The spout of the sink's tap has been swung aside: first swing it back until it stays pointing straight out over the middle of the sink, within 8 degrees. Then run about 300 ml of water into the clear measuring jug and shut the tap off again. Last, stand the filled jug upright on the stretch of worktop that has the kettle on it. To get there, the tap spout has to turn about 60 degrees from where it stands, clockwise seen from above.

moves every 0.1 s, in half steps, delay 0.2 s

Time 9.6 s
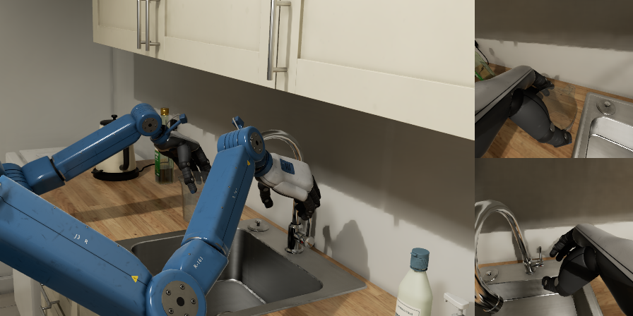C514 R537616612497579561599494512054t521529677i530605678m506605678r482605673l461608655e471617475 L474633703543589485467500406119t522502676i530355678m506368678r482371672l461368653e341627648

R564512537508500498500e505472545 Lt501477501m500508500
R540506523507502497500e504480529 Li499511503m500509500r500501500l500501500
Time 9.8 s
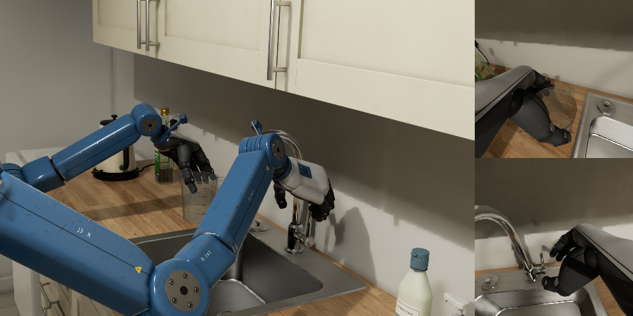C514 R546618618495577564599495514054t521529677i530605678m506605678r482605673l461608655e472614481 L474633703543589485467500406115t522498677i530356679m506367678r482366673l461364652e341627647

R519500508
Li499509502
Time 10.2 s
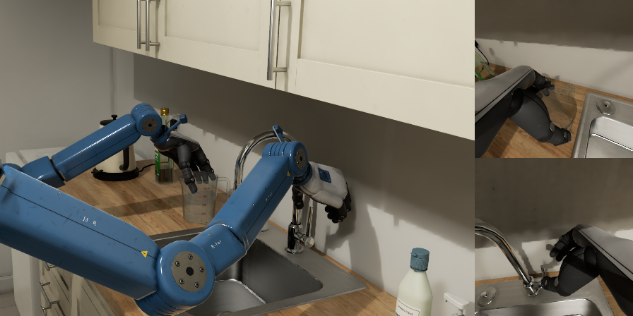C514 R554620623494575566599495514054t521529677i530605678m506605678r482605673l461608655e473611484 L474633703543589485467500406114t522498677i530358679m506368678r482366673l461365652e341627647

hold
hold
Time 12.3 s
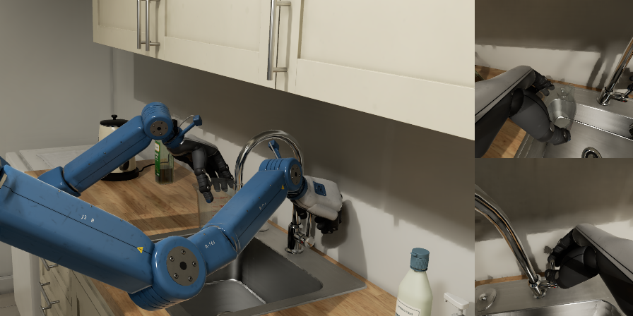C514 R553631633495574567599494514014t522549677i530584678m506584678r482585673l461587655e469612492 L491626655542589482460500408113t521497677i529358679m505367678r482367673l461365652e357634634

Rt499500500i500494500m500495500r500495500l500495500 L530512404499508502500e534510465
Ri500494500m500494500r500495500l500495500 L529514408e533508467
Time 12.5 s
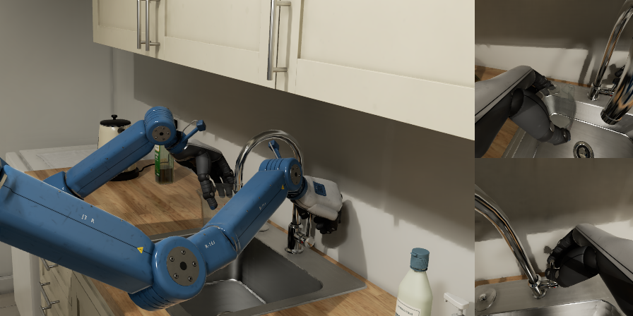C514 R553631633495574567599494514008t522551677i530581678m506581678r482581673l461584655e468612492 L494627645542589482458501409113t521497677i529358679m505367678r482367673l461365652e360635630

R499498497i500494500m500494500r500495500l500494500 L526512416500506500500e530508467
Rt500507498i500498499m500499499r500494500l500494500 L520508436e524506473
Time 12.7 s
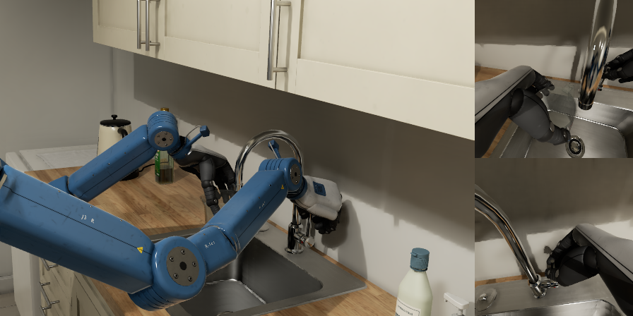C514 R553631633495574567599494513006t522550677i530577678m506578679r482578673l461581655e468612492 L497629635541589481456500410113t521497677i529358679m505367678r482367673l461365652e363636627

Rt501516495i500495497m500499498 L511504459
Rt502524492i499493496m500497497 L504498481498502499500
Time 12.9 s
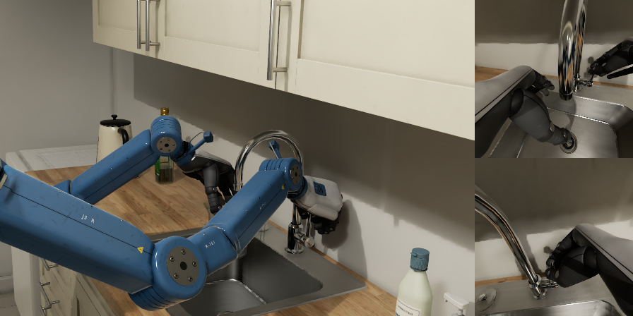C514 R553631633495574567599494513004t522550677i530574678m506577679r482575673l460577655e469612492 L500631628540589480455501411113t521497677i529358679m505367678r482367673l461365652e365637623

Ri499492497m500495498
Rt502522493i499492497m500493497
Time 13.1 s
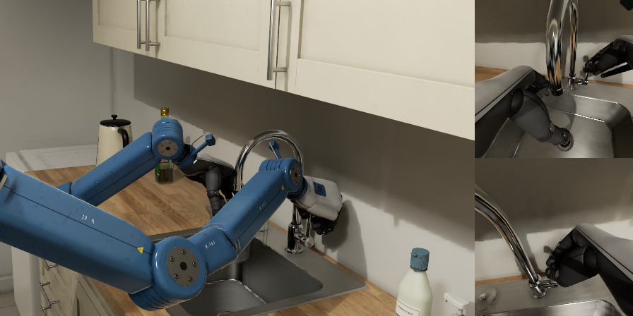C514 R553631633495574567599494514001t522553676i530573677m506578678r482573673l460575655e468612492 L501631625541589480455500411113t521497677i529358679m505367678r482367673l461365652e366638622

hold
R501496496501500498500r500499500
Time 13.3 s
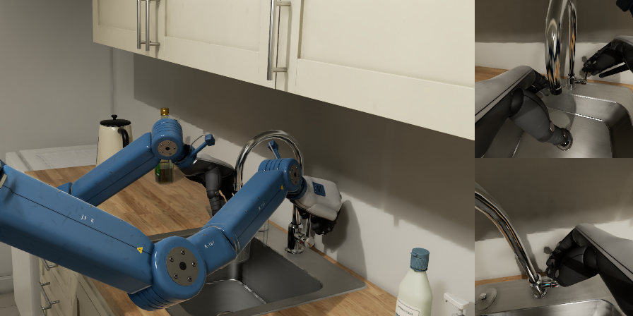C514 R553631633495574567599494514000t522554676i529573677m505578678r482572673l461575655e468612492 L500631626541589479454500411113t521497677i529358679m505367678r482367673l461365652e366638622

R491498489503502492500m501492497
R478502480507502486500t501521492
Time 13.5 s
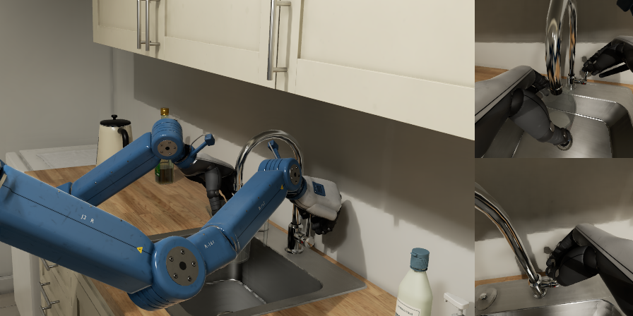C514 R553631633495574567599494514000t522554676i529573677m505578678r482572673l461575655e468612492 L500631626541589479454500411113t521497677i529358679m505367678r482367673l461365652e366638622

R463506472511500481500t500519493i499490496m501491496
R457512468513500477500
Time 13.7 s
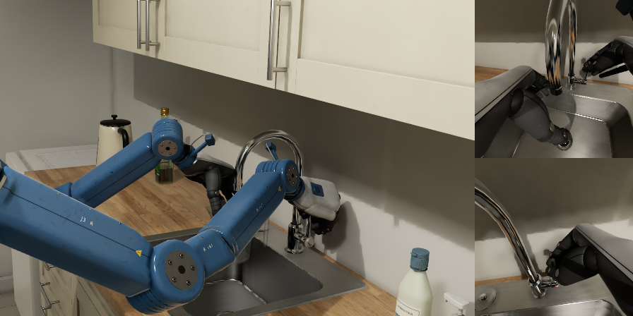C514 R551631632499573569599489513000t523556676i529574677m505579679r482572673l461575655e467616489 L501631626541589479454500411113t521497677i529358679m505367678r482367673l461365652e366638622

R460516470512500479500
R467518475511500484500e471544468
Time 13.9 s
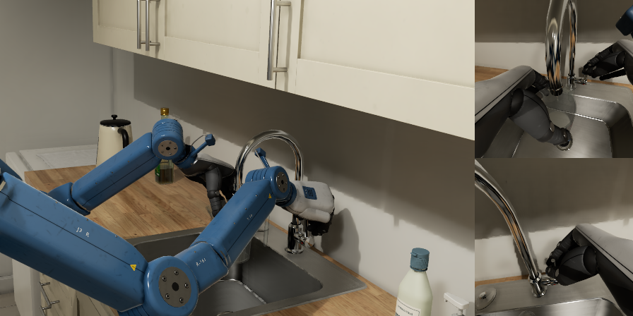C514 R547632630505570572597480512000t522556676i529574677m505581679r482572673l461575655e463623484 L501631626541589479454500411113t521497677i529358679m505367678r482367673l461365652e366638622

R481514482m501487494
hold
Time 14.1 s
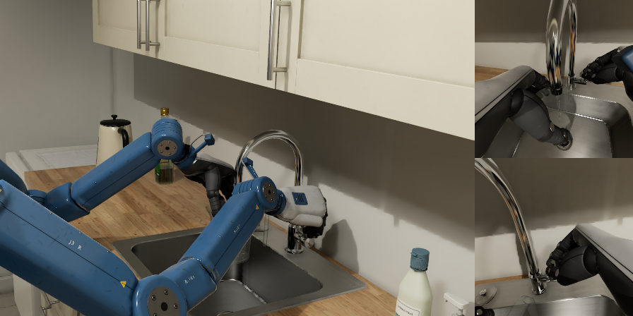C514 R544633628510566574596473511001t522556676i529573677m505582679r482571673l461575655e459629481 L500631626541589479454500411113t521497677i529358679m505367678r482367673l461365652e366638622

Lt501479500
R498502492499500502500i500493497
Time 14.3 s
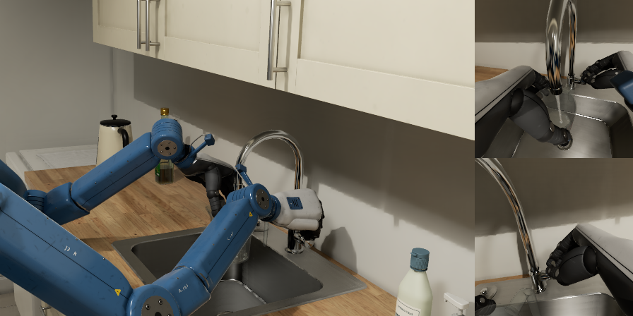C514 R543634628511565575595471511001t522555676i529573677m505582679r482571673l461575655e459630480 L500631626541589479454500411113t521497677i529358679m505367678r482367673l461365652e366638622

hold
hold
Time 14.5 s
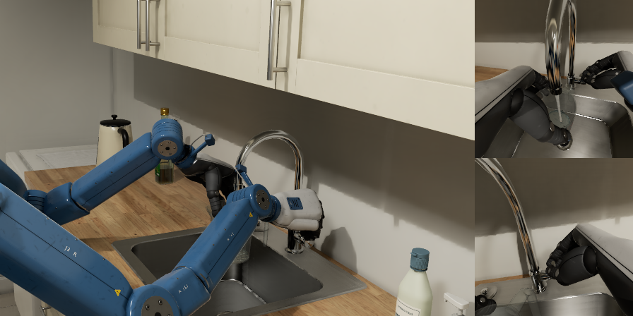C514 R543634628511565575595471511000t522555676i529573677m505582679r482571673l461575655e459630480 L500631626541589479454500411113t521497677i529358679m505367678r482367673l461365652e366638622

hold
hold
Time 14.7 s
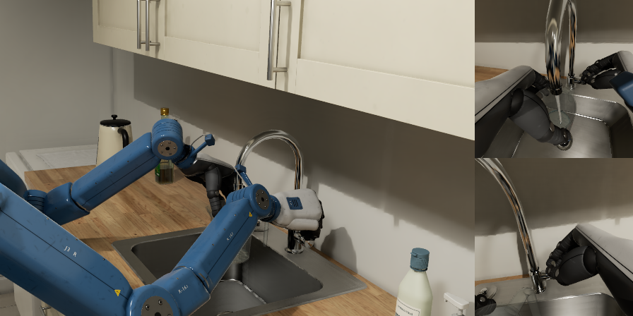C514 R543634628511565575595471511000t522555676i530572677m505582679r482571673l461575655e459630480 L500631626541589479454500411113t521497677i529358679m505367678r482367673l461365652e366638622

hold
R498502492
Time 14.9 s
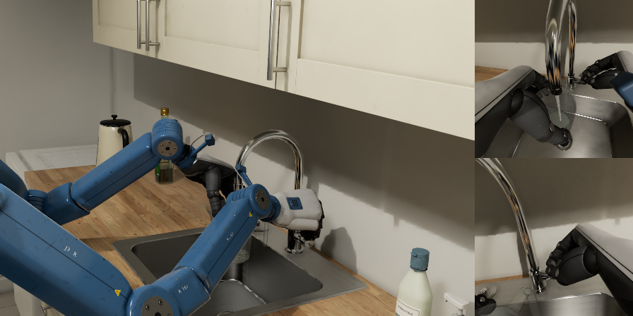C514 R543634628511565575595471511000t522555676i530572677m505582679r482571673l461575655e459630480 L500631626541589479454500411113t521497677i529358679m505367678r482367673l461365652e366638622

hold
Rt500518493m501486493
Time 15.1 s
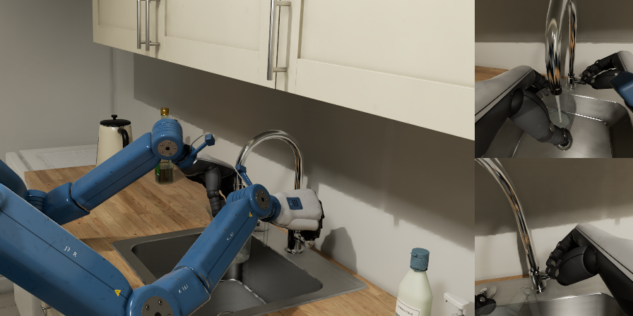C514 R543634628511565575595471511000t522555676i530572677m505582679r482571673l461575655e459630480 L500631626541589479454500411113t521497677i529358679m505367678r482367673l461365652e366638622

hold
hold
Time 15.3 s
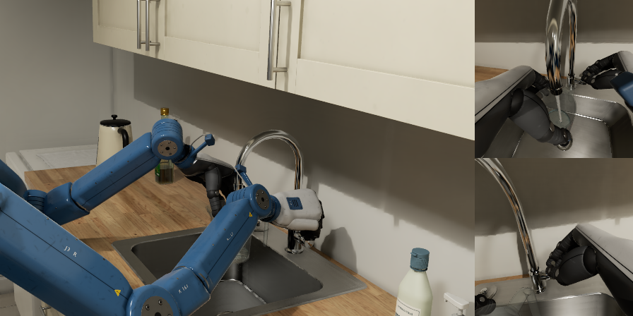C514 R543634628511565575595471511000t522555676i530572677m505582679r482571673l461575655e459630480 L500631626541589479454500411113t521497677i529358679m505367678r482367673l461365652e366638622

hold
hold
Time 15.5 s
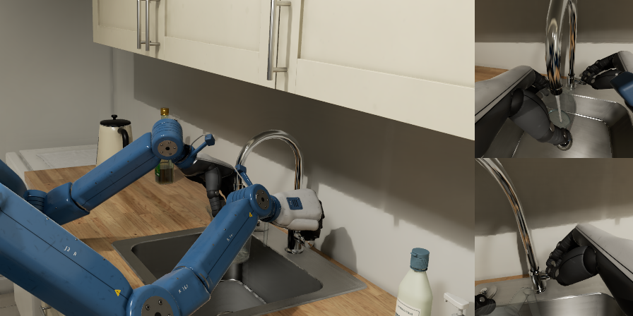C514 R543634628511565575595471511000t522555676i530572677m505581679r482571673l461575655e459630480 L500631626541589479454500411113t521497677i529358679m505367678r482367673l461365652e366638622

hold
hold
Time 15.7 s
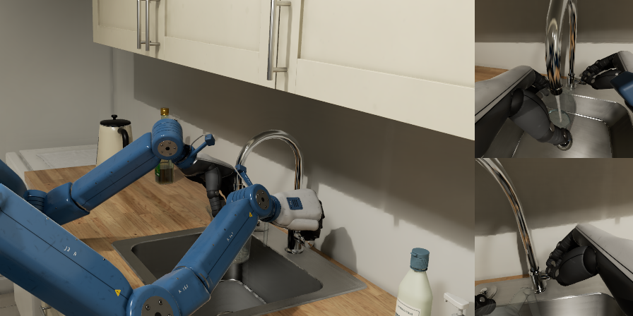C514 R543634628511565575595471511000t522555676i530572677m505582679r482571673l461575655e459630480 L500631626541589479454500411113t521497677i529358679m505367678r482367673l461365652e366638622

Rt499518493i499495498m501485493
hold
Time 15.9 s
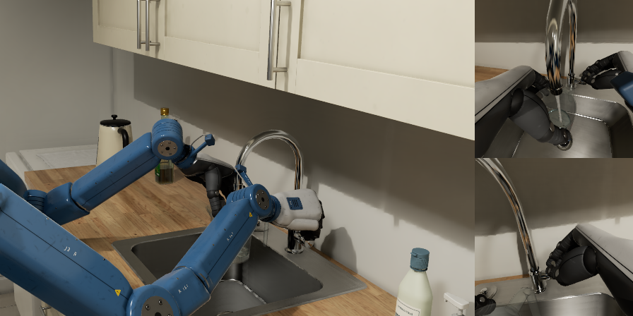C514 R543634628511565575595471511000t522555676i530572677m505581679r482571673l461575655e459630480 L500631626541589479454500411113t521497677i529358679m505367678r482367673l461365652e366638622

hold
hold
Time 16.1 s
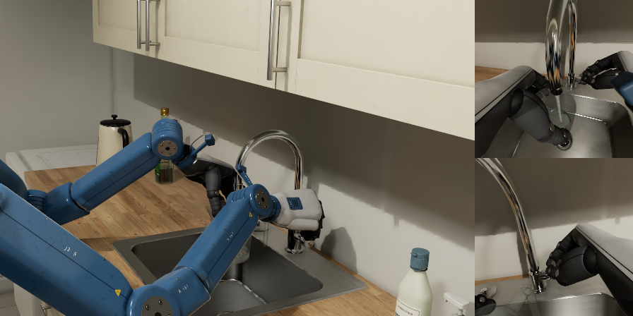C514 R543634628511565575595471511000t522555676i529572677m505581679r482571673l461575655e459630480 L500631626541589479454500411113t521497677i529358679m505367678r482367673l461365652e366638622

hold
hold
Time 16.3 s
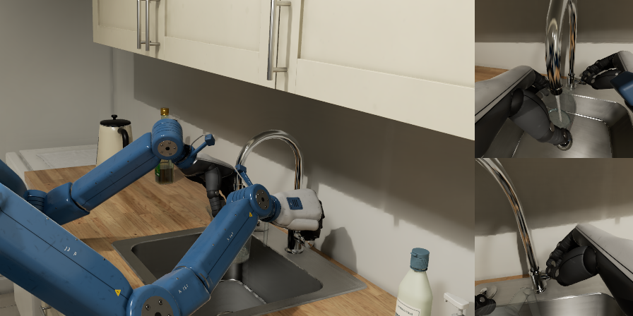C514 R543634628511565575595471511000t522555676i529572677m505581679r482571673l461575655e459630480 L500631626541589479454500411113t521497677i529358679m505367678r482367673l461365652e366638622

hold
hold
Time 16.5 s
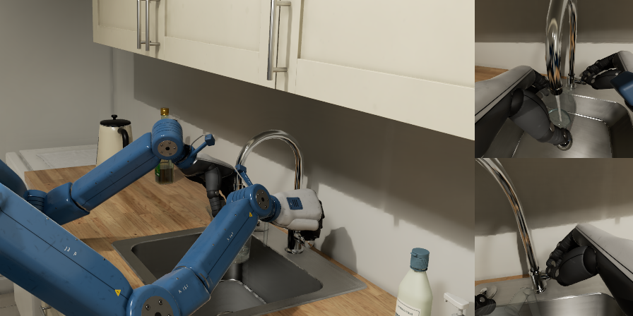C514 R543634628511565575595471511000t522555676i529572677m505581679r482571673l461575655e459630480 L500631626541589479454500411113t521497677i529358679m505367678r482367673l461365652e366638622

hold
hold
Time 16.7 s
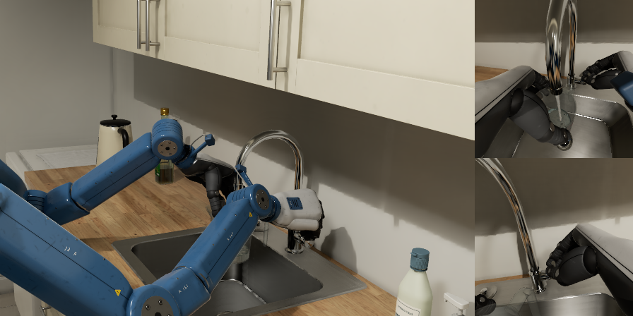C514 R543634628511565575595471511000t522555676i529572677m505581679r482571673l461575655e459630480 L500631626541589479454500411113t521497677i529358679m505367678r482367673l461365652e366638622

hold
hold
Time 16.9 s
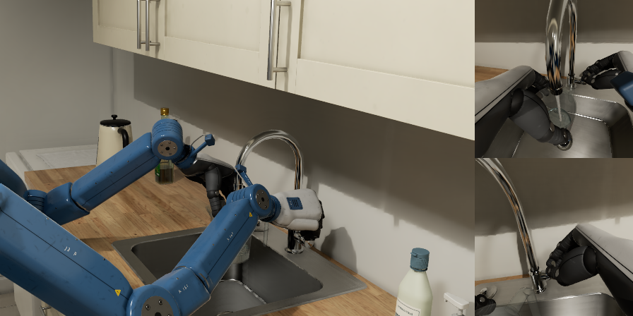C514 R543634628511565575595471511000t522555676i529572677m505581679r482571673l461575655e459630480 L500631626541589479454500411113t521497677i529358679m505367678r482367673l461365652e366638622

hold
hold
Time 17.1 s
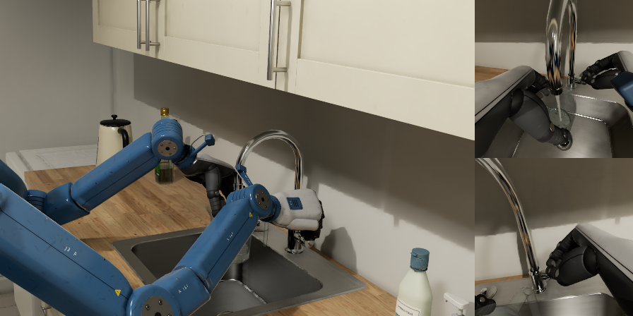C514 R543634628511565575595471511000t522555676i529572677m505581679r482571673l461575655e459630480 L500631626541589479454500411113t521497677i529358679m505367678r482367673l461365652e366638622

Rm501484492
Lt502478501i501507502
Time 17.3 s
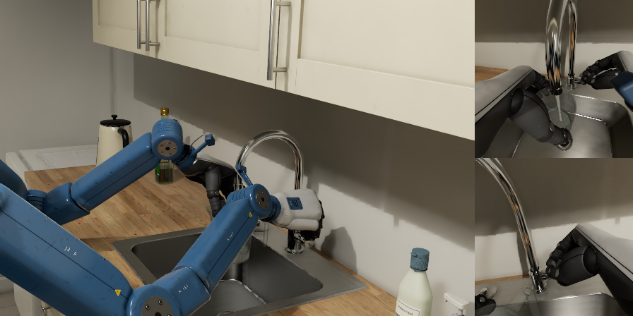C514 R543634628511565575595471511000t522555676i529572677m505581679r482571673l461575655e459630480 L500631626541589479454500411113t521497677i529358679m505367678r482367673l461365652e366638622

hold
hold
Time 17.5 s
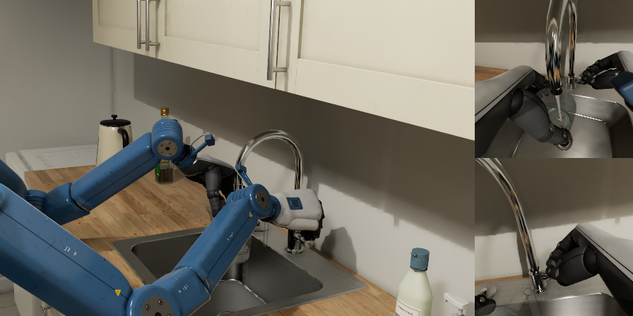C514 R543634628511565575595471511000t522555676i529572677m505581678r482571673l461575655e459630480 L500631626541589479454500411113t521497677i529358679m505367678r482367673l461365652e366638622

hold
hold
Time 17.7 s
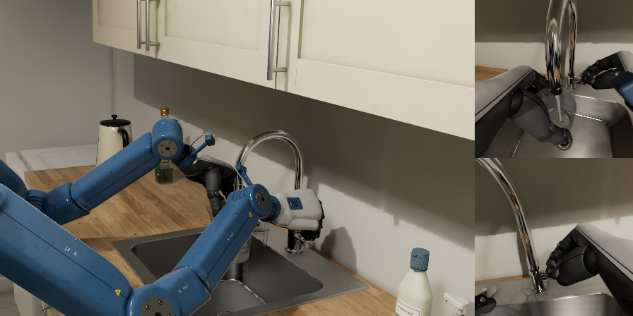C514 R543634628511565575595471511000t522555676i529572677m505581678r482571673l461575655e459630480 L500631626541589479454500411114t522497677i530356679m505367678r482367673l461365652e366638622

hold
hold
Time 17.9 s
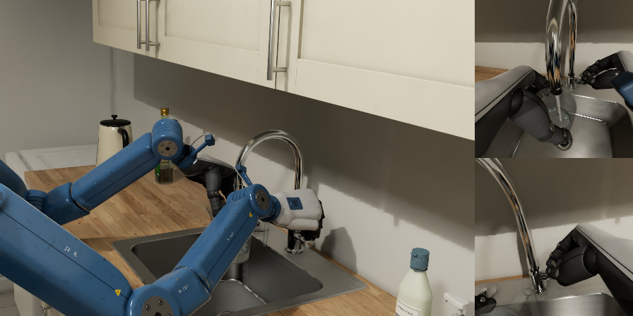C514 R543634628511565575595471511000t522555676i529572677m505581678r482571673l461575655e459630480 L500631626541589479454500411114t522497677i530356679m505367678r482367673l461365652e366638622

hold
Rt498518494i500496499m501483492
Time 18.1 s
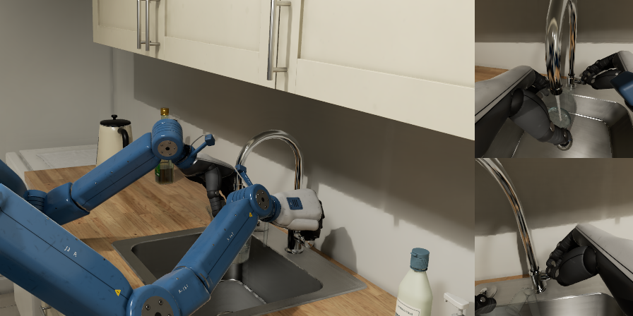C514 R543634628511565575595471511000t522555676i529572677m505581678r482571673l461575655e459630480 L500631626541589479454500411114t522497677i530356679m505367678r482367673l461365652e366638622

hold
hold
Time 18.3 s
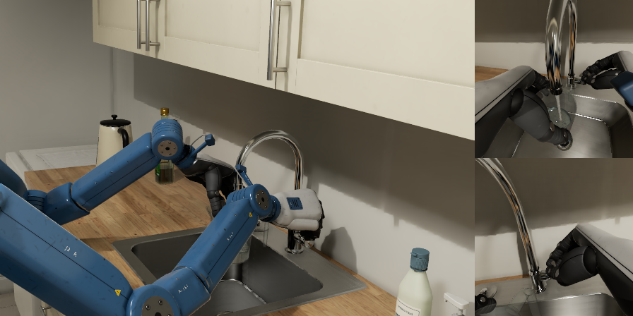C514 R543634628511565575595471511000t522555676i529573677m505581678r482571673l461575655e459630480 L500631626541589479454500411114t522497677i530356679m505367678r482367673l461365652e366638622

hold
hold
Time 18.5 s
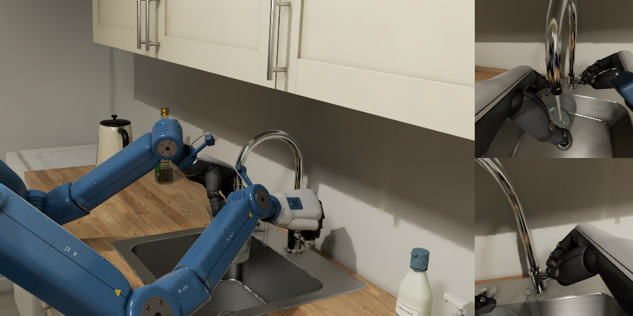C514 R543634628511565575595471511000t522555676i530573677m505581678r482571673l461575655e459630480 L500631626541589479454500411114t522497677i530356679m505367678r482367673l461365652e366638622

hold
R500500493500500500500
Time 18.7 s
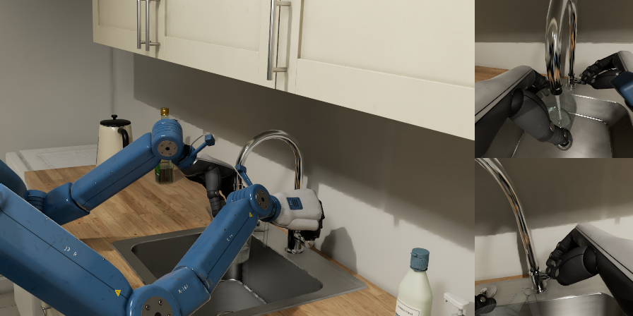C514 R543634628511565575595471511000t522555676i530573677m505581678r482571673l461575655e459630480 L500631626541589479454500411114t522497677i530356679m505367678r482367673l461365652e366638622

R501496496
R501496496500500500500
